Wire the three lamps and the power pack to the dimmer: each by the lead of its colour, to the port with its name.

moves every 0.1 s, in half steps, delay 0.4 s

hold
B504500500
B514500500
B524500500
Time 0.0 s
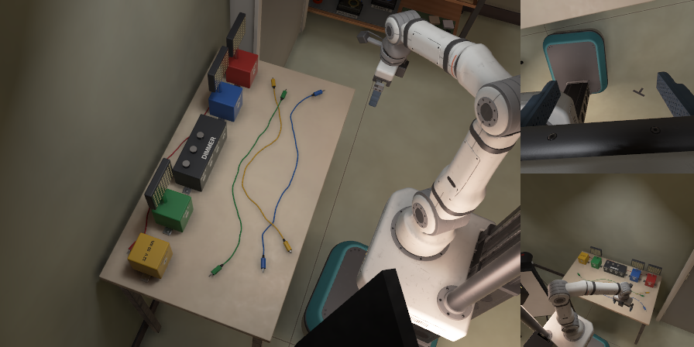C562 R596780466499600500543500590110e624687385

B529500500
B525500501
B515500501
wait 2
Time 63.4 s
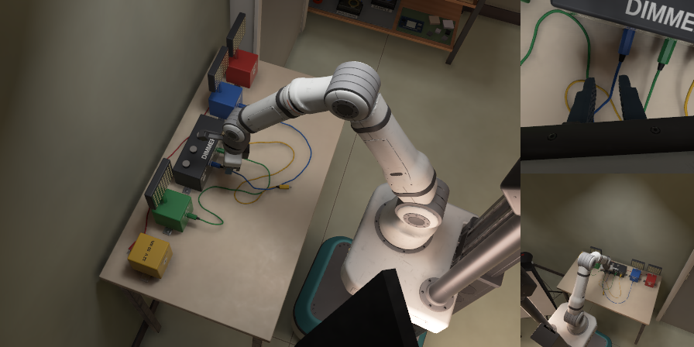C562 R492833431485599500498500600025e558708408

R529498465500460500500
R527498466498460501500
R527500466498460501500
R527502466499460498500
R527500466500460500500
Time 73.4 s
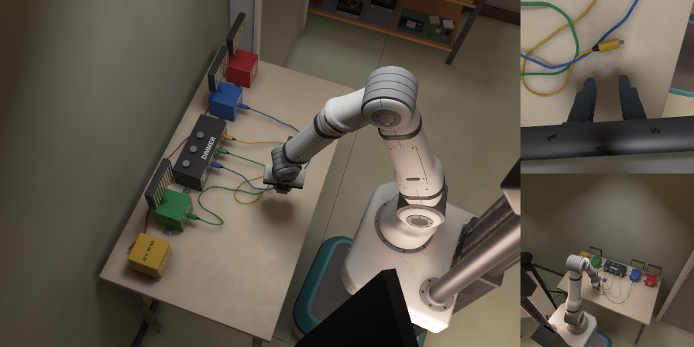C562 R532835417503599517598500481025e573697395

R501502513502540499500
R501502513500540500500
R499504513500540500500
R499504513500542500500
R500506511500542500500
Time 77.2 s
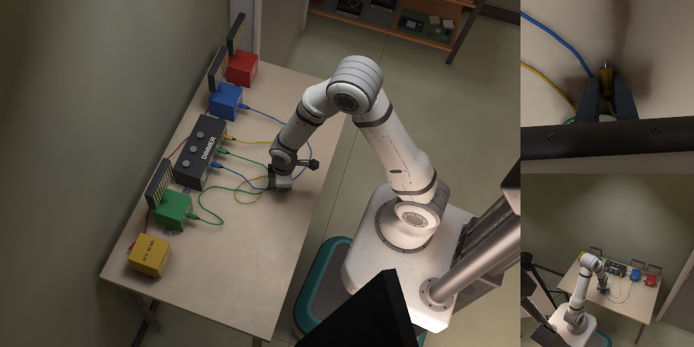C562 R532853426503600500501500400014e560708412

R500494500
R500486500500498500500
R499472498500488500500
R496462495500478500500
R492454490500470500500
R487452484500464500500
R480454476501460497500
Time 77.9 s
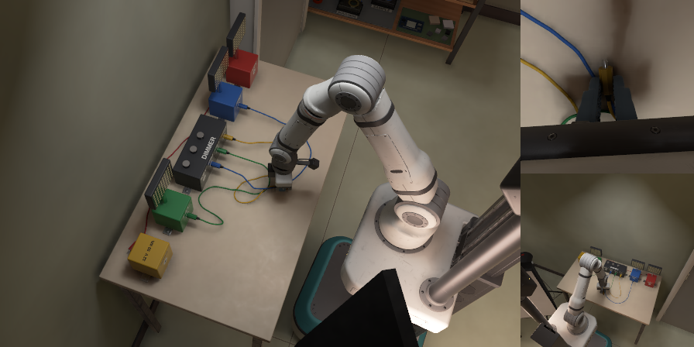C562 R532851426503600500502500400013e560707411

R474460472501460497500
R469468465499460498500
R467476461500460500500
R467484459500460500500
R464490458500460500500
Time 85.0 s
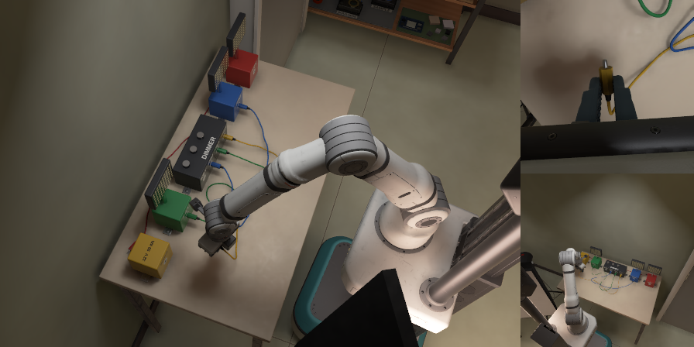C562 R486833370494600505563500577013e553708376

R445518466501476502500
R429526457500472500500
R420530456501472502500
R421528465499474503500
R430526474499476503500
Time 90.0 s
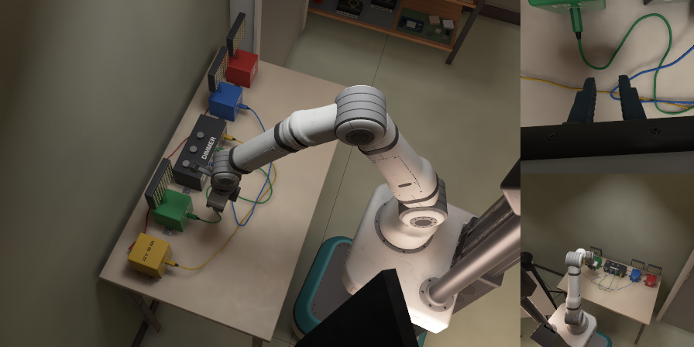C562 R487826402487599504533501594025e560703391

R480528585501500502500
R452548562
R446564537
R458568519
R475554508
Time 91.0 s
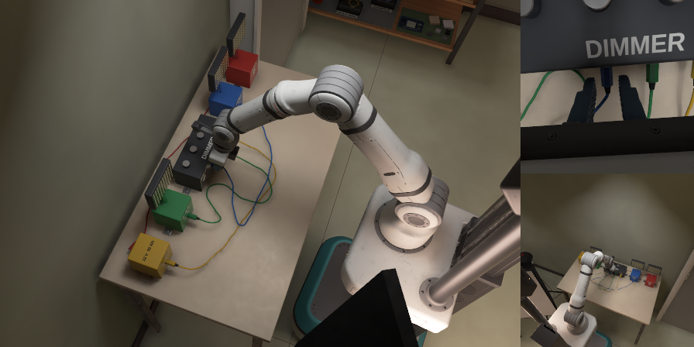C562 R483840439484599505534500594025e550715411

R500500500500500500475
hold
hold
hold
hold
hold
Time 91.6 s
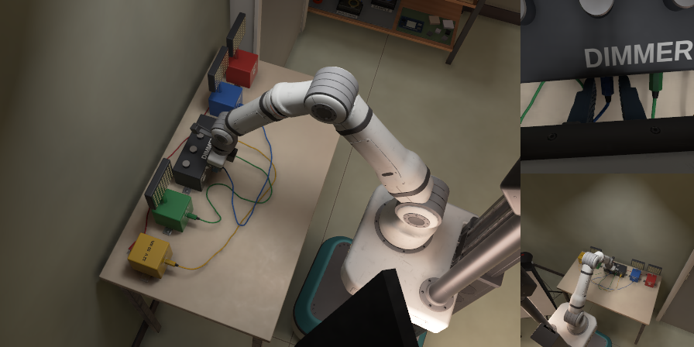C562 R482842439484599506534500594025e549717412

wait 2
R489500504
R479500506
R471500509
R466500511
R466500511
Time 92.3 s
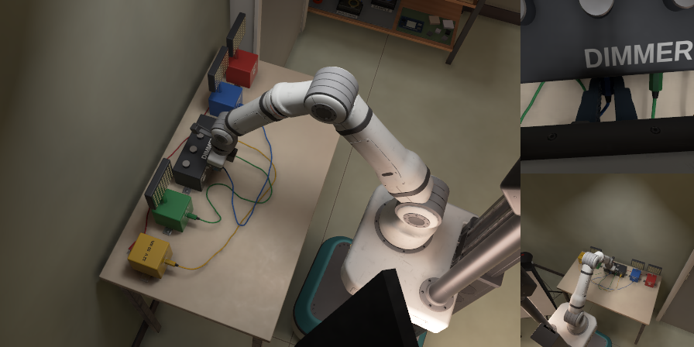C562 R482842439484599506534500594014e549717412

hold
hold
R462500513
R458500514
hold
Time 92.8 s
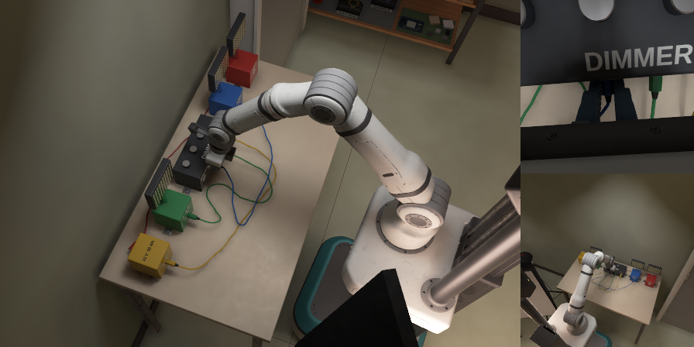C562 R482842439487599505534500594013e547718412

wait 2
R462500513
R468500511
R471500509
R477500507
R481500506
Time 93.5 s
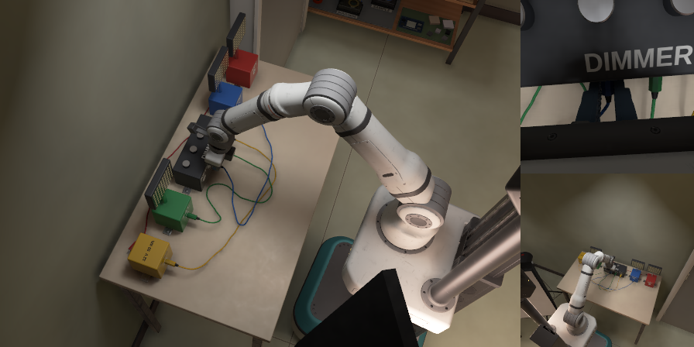C562 R482842439488599504534500594013e547719412

R484500504
R490500502
R494500500
R500498500
R504498499
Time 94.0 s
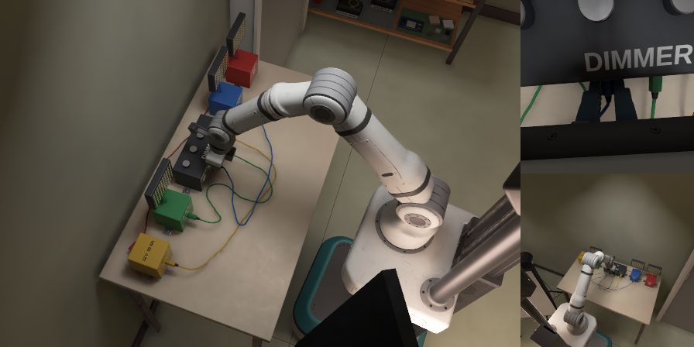C562 R482842439487599505534500594013e548718412

hold
hold
R502498499500500500500
hold
hold
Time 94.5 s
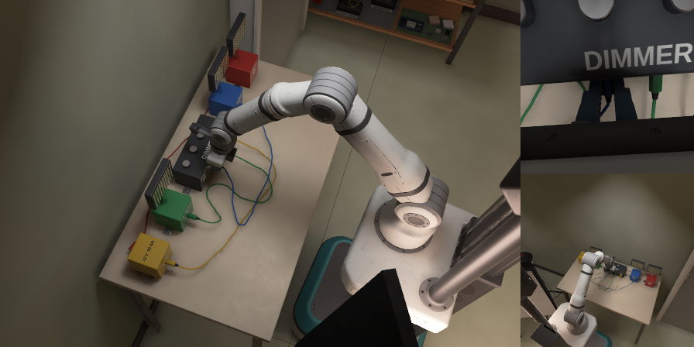C562 R482843439485599505534500594013e549717412

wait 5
R500498500500500500512
hold
hold
R502500499
hold
hold
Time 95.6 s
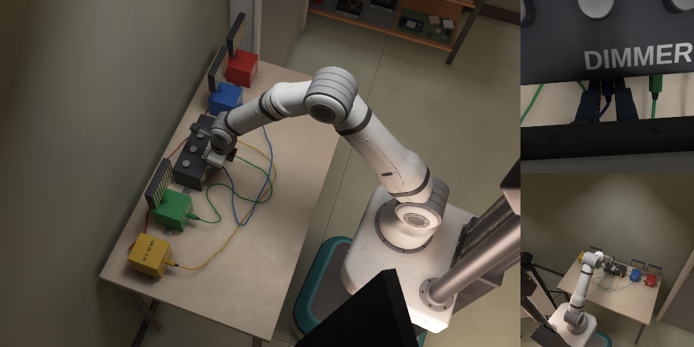C562 R482842439484599506534500594020e549717412

hold
R506490498
R515476494
R524450495
R524428501499500498500
R508412520498500494500
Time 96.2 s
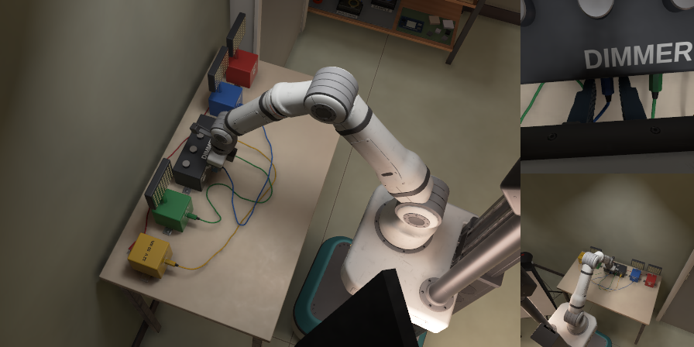C562 R482842439484599506534500594025e549717412

R482412537496500491500
R446432549496502489500
R417460552497500488500
R399486549498500490500
R395500544496500491500
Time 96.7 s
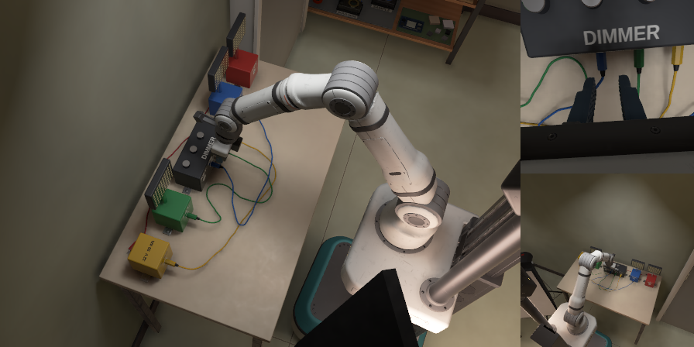C562 R486826441486599505534500594025e557709409

R403506537497500493500
R413506530497500493500
R437504521498500494500
R460502514
R483500507500500500500
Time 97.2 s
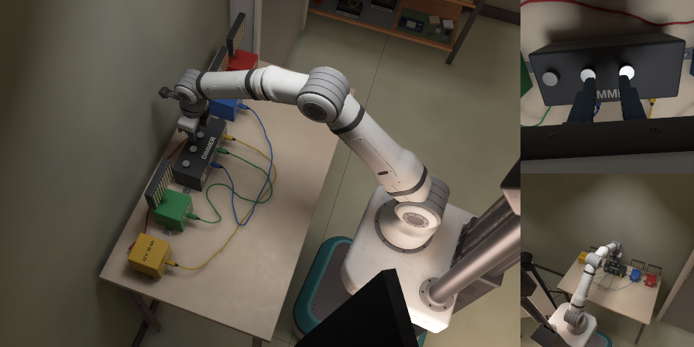C562 R466819452495600502534500594025e545722416

hold
hold
hold
R498504501501500502540
R496510501501498502540
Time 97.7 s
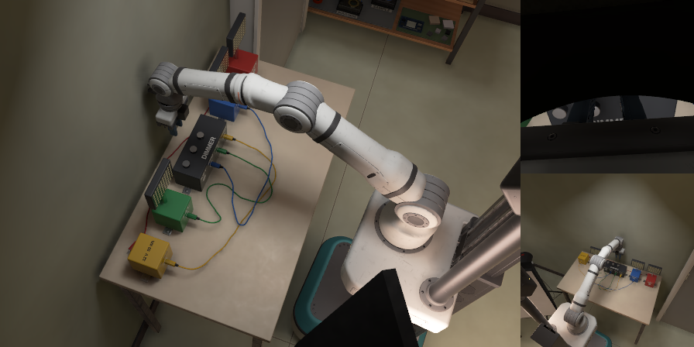C562 R452820457500600500534500594025e534740420

R494520502501494504540
R491530504502492506540
R491542506503492507538
R491552506503492507500
R491556506503492507500
R493558503502492506500
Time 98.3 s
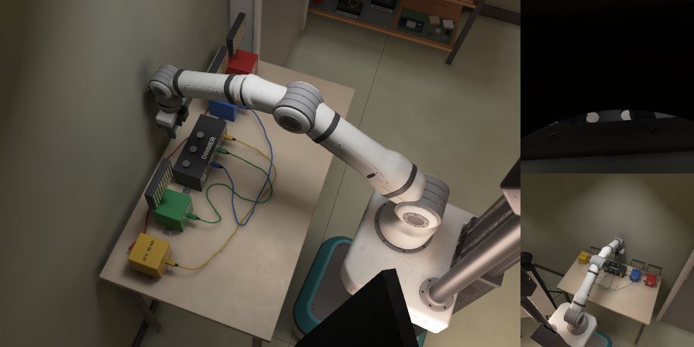C562 R451823457498600500531500595042e534740420

R494560502501494504500
R496558501
R498558501
R498556501
R500550500
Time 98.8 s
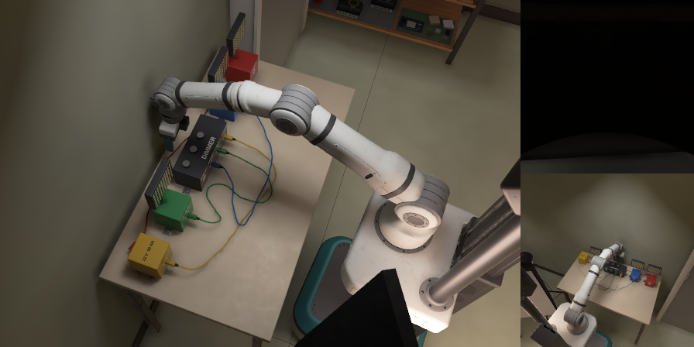C562 R449837459492600502525500597076e532745421

R498538501
R500524500
R500514500
R500508500
R500504500
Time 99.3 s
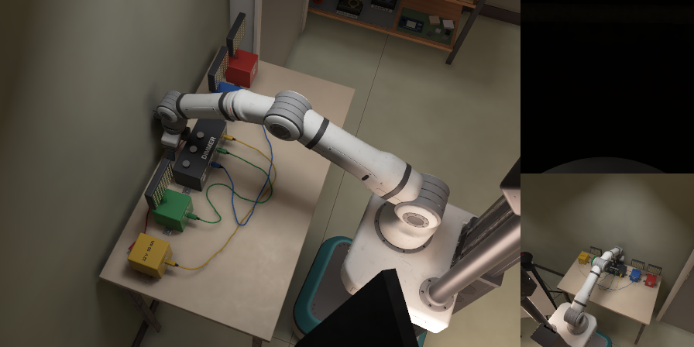C562 R448851459492600502524500597076e529752423

hold
hold
R502504499500500500460
R502504499499500498460
R504504499500500496460
R506504498500500496500
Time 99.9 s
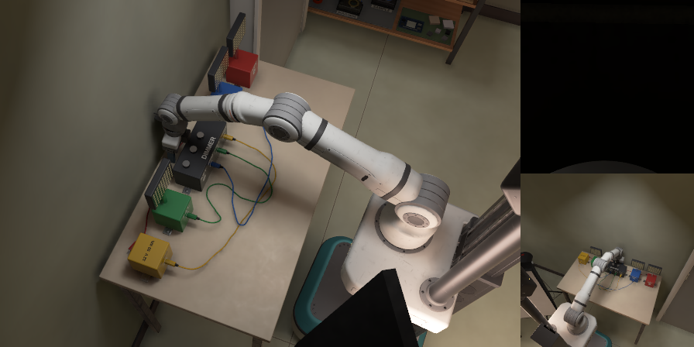C562 R448853459492600502524500597076e529755423

R507504502500500496460
R509504505500500496460
R506504504500500494490
R505504502500500494490
R505504502500500496490
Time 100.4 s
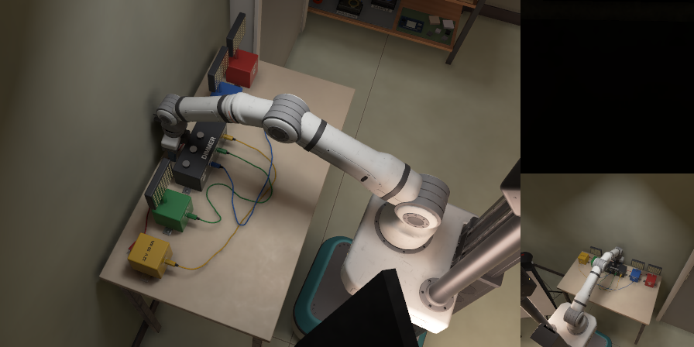C562 R448853458493600501524500597054e528755423

R506504500500500496490
R507504502500500496490
R505504502500500496490
R505504502500500496494
R503504501499500498494
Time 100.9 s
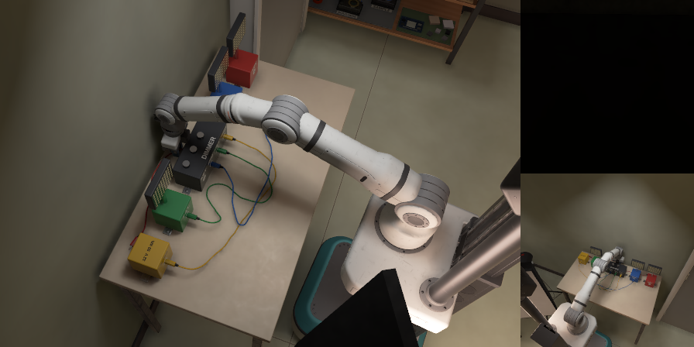C562 R449853458497600501524500597021e528757423

hold
hold
hold
R503492501
R504480500502498499500
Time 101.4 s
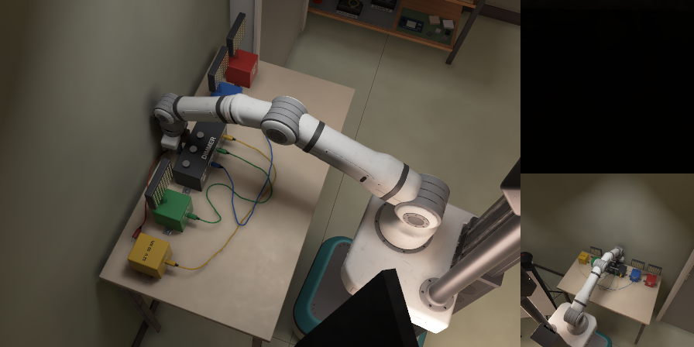C562 R450853458500600500524500597004e527758423

R508466499500492500500
R511460496500482500500
R514458497500470500500
R513460495499462498500
R511458496499460498500
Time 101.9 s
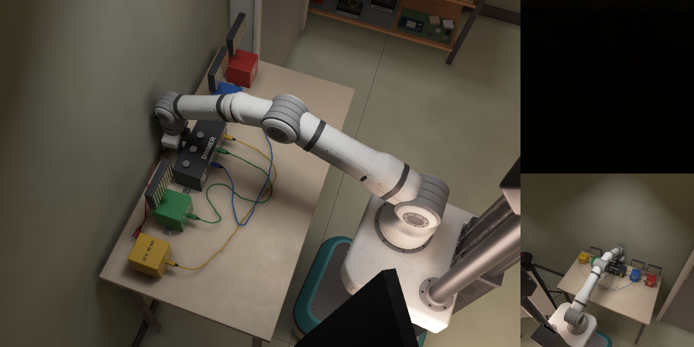C562 R450851458500600500523500597004e528756423

R507456497500458500500
R506458498500458500500
R504458499500460500500
R500466500500468500500
R500472500500474500500
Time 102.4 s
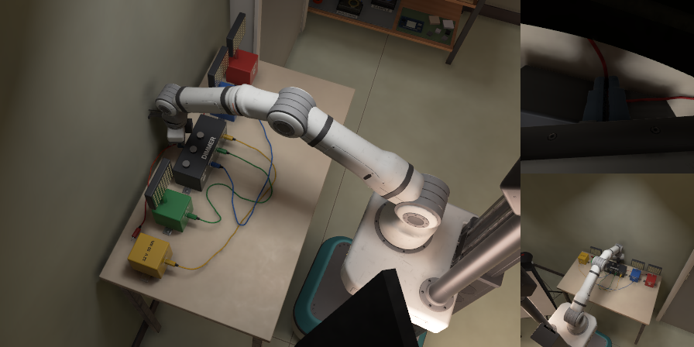C562 R453841457500600500494500600004e531748422

R502478499499478498500
R502478499500478500500
R504476499500478500500
R506474498500476500500
R506474498500476500500
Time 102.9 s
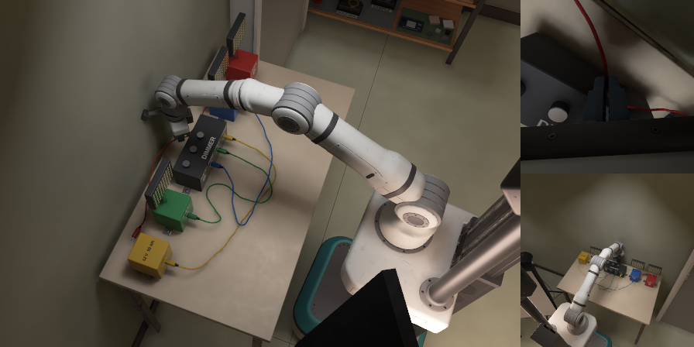C562 R454832457500600500465500594004e533742421

R507474497500474500500
R513458495500476500500
R522442491501478502500
R533428487501486504500
R543420483501494504500
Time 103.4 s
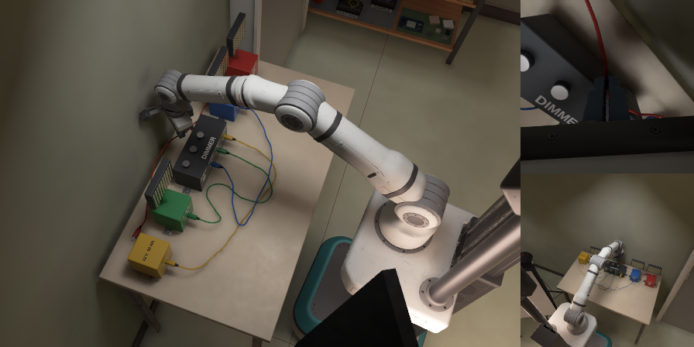C562 R455826457500600500448500585004e535739420

R545406482501500504500
R543398483500500504500
R532390489500500506500
R523386493502500506500
R515384494501500504500
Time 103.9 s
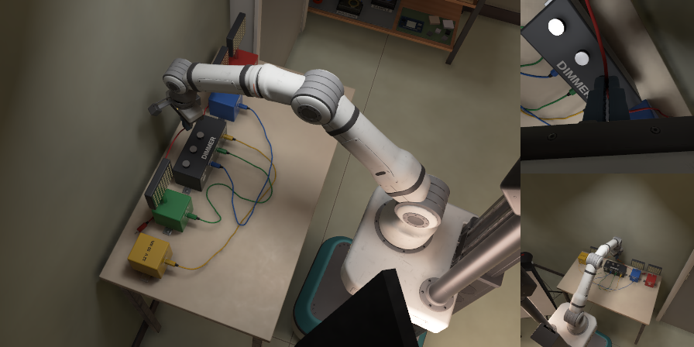C562 R463809453497600501435497576004e543725417

R511384496501500504500
R511384496502500506500
R511384496502500506500
R511384496502500506500
R511384496502500506500
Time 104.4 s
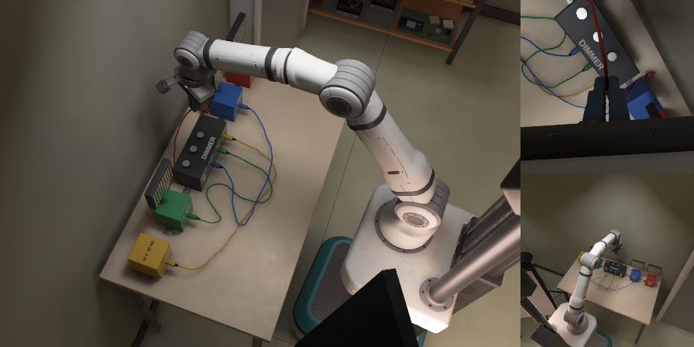C562 R469781451492600502436493576004e556710411

R512384497
R511384496501500504500
R509396496502500506500
R509412496
R507436497
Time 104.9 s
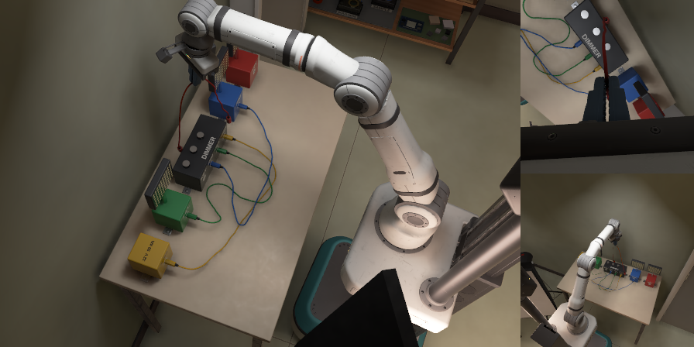C562 R473751449487599505436488576004e563705408

R504460499501500502500
R500482500
hold
hold
hold
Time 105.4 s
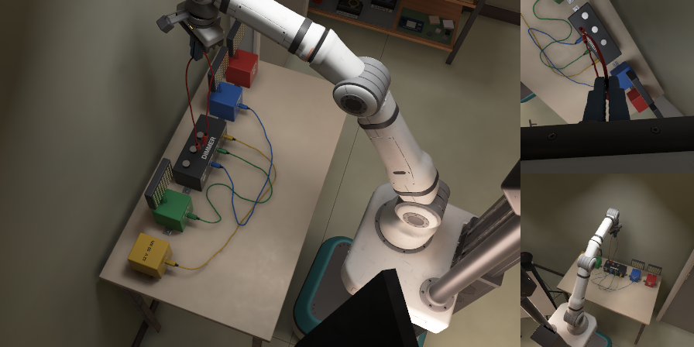C562 R475729448484599506436485576004e562705409

hold
hold
hold
hold
hold
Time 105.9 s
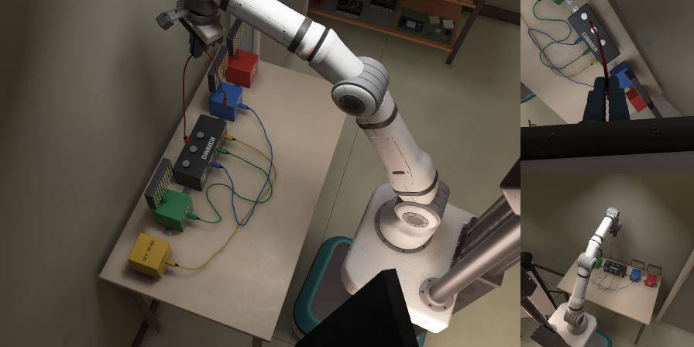C562 R475727448484598506436485576004e562706409

hold
hold
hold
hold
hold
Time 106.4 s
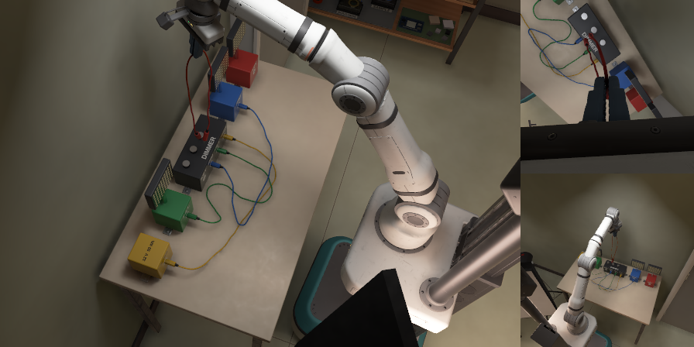C562 R475727448484598506436485576004e562706409

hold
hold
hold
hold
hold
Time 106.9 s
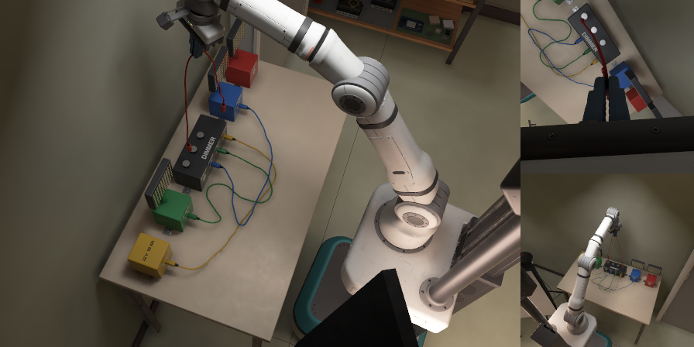C562 R475727448484598506436485576004e562706409

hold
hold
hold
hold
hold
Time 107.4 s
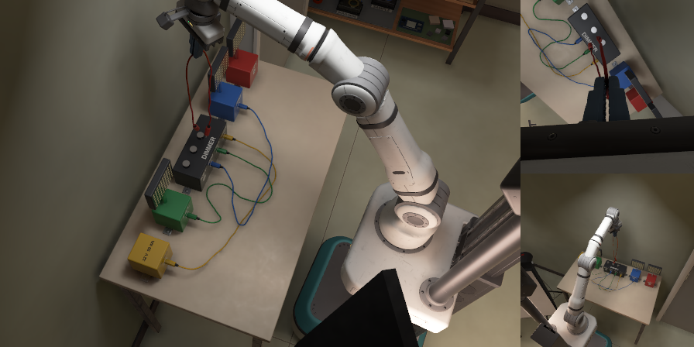C562 R475727448484598506436485576004e562706409

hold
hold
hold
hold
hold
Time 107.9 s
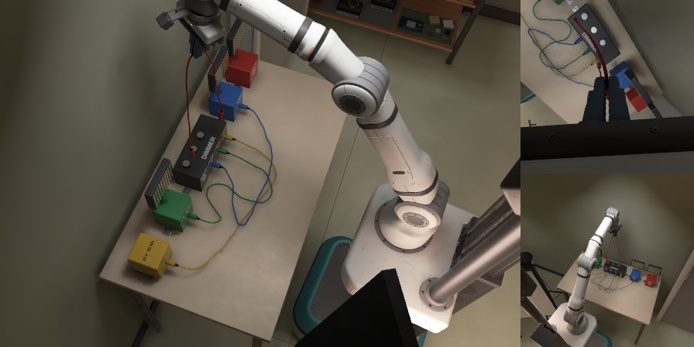C562 R475727448484598506436485576004e562706409

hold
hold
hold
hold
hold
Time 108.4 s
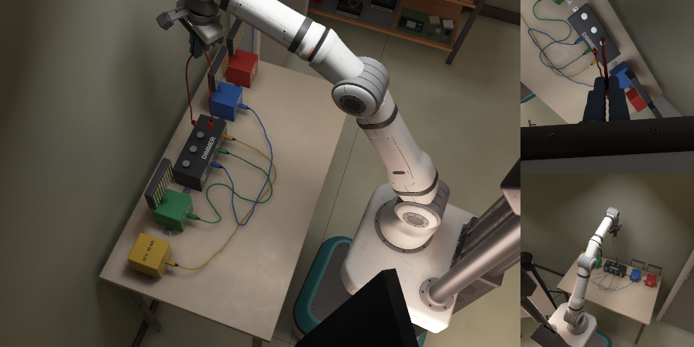C562 R475727448484598506436485576004e562706409

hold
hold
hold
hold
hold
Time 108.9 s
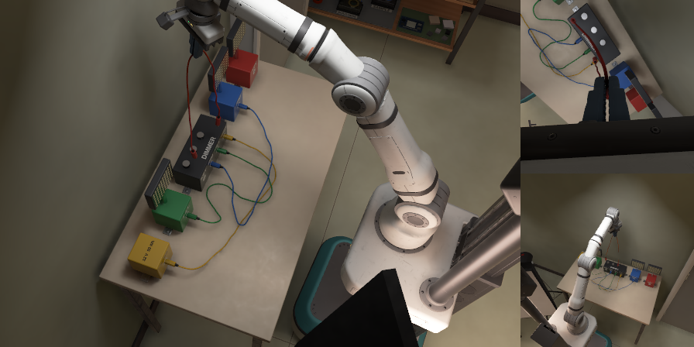C562 R475727448484598506436485576004e562706409

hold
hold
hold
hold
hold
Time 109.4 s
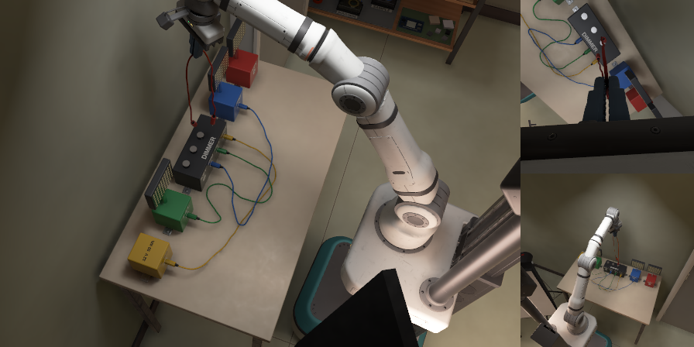C562 R475727448484598506436485576004e562706409

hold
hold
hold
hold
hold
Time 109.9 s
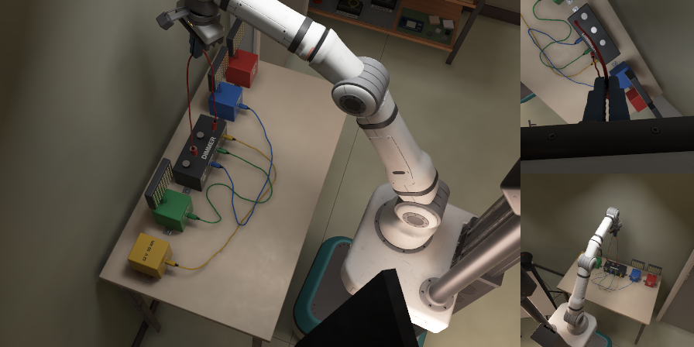C562 R475727448484598506436485576004e562706409

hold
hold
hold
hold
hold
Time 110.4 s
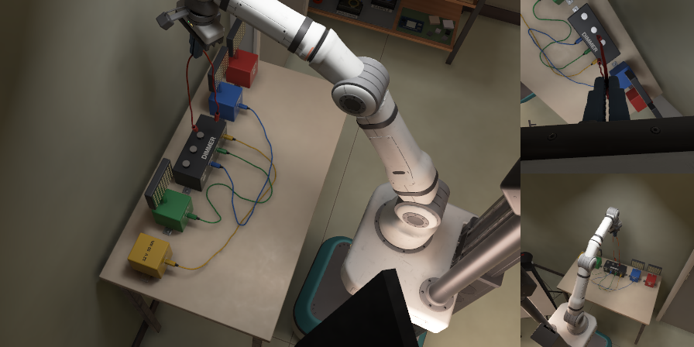C562 R475727448484598506436485576004e562706409

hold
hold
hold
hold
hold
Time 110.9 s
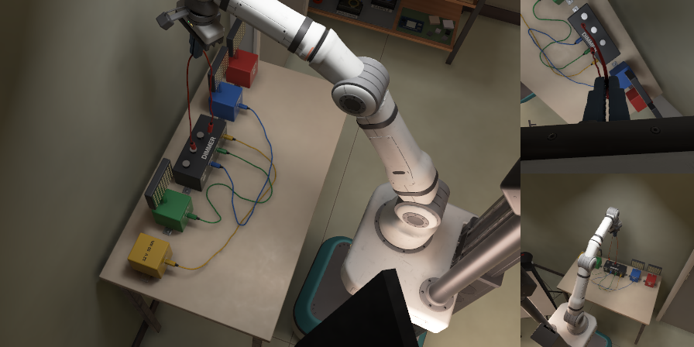C562 R475727448484598506436485576004e562706409

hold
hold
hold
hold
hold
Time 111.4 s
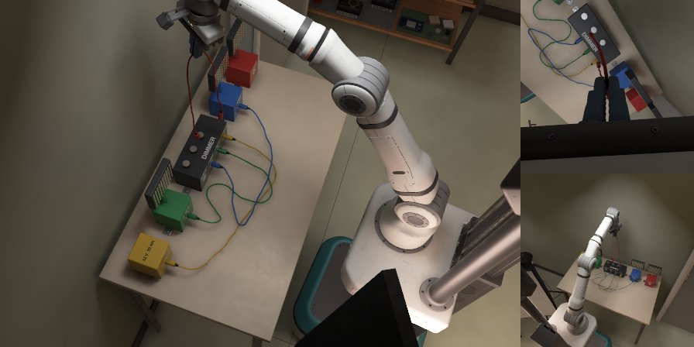C562 R475727448484598506436485576004e562706409

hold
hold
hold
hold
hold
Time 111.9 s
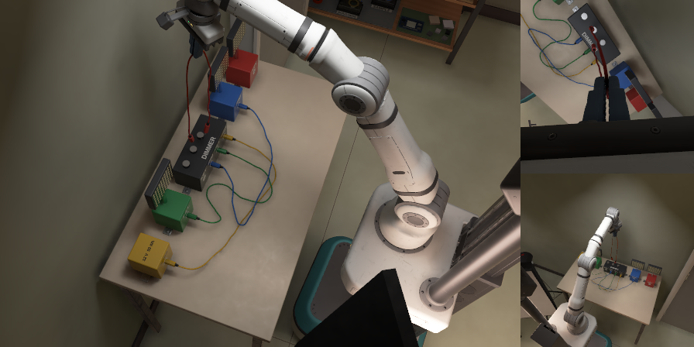C562 R475727448484598506436485576004e562706409

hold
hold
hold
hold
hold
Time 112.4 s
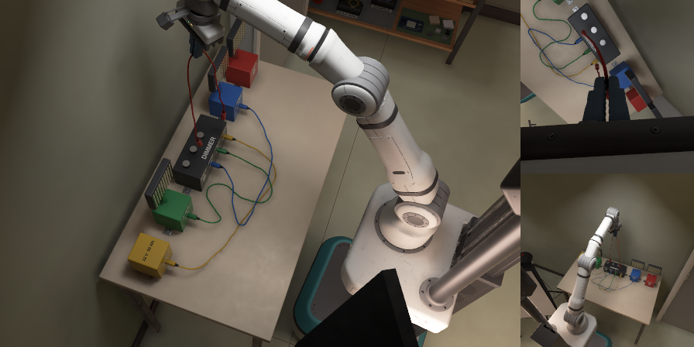C562 R475727448484598506436485576004e562706409

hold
R513498499500504500500
R527498502499508498500
R553496503499516498500
R573498505499522496500
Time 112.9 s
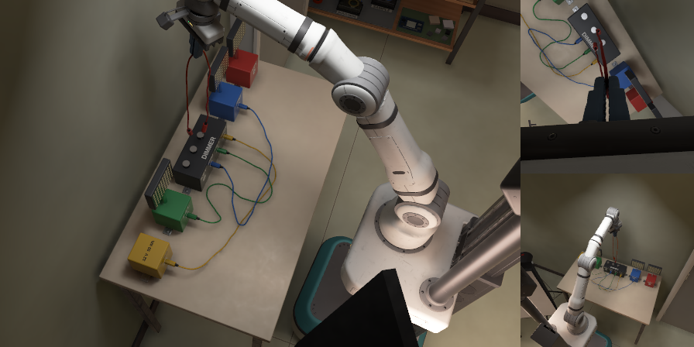C562 R475727448484598506436485576004e562706409

R596500509499524496500
R605502516499524496500
R607506531497526497500
R603512543497526497500
R592518558499526496500
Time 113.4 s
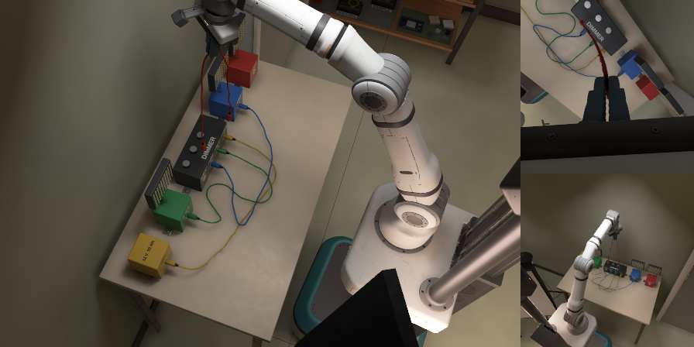C562 R484727449486599507444486582004e571699406

R584524570498524494500
R573528581498524494500
R564530586497526497500
R563532587497526497500
R561532588499526496500
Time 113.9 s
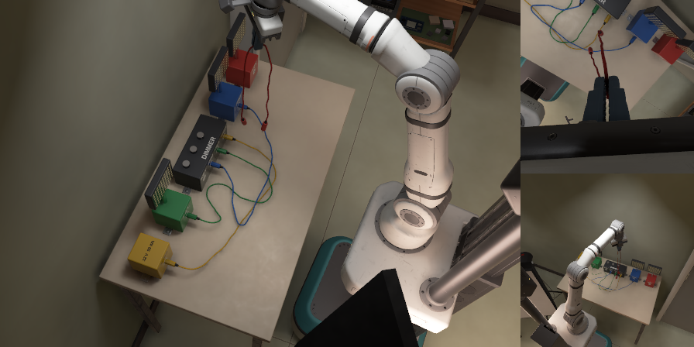C562 R512731459490599508466489593004e590691402

R561532590499524496500
R560532590497524497500
R561530590497524497500
R561534588497526497500
R560538586499526496500
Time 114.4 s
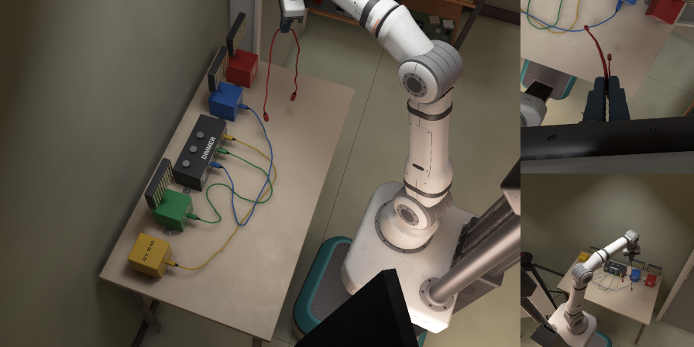C562 R529739481495600506487493599004e593692408

R557546579497526497500
R546566551497524499500
R531586518497524499500
R507592476497524499500
R488590447497524499500
